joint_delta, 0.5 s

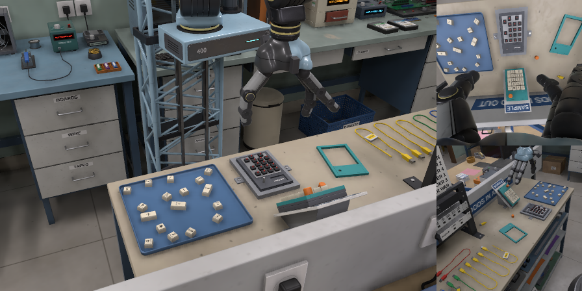R joints 26 27 16 104 -8 50 -81, 685 -144 241, 0 2 -100, 27 96 2, 122, tips 0 -75 176, 30 123 158, 0 70 178, -30 123 158. Torso joints 564. Camera 1317 -691 686, -71 44 -55, 52 86 1

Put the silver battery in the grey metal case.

R389482475560527445752467t500514500i500502499m500478500r500502499
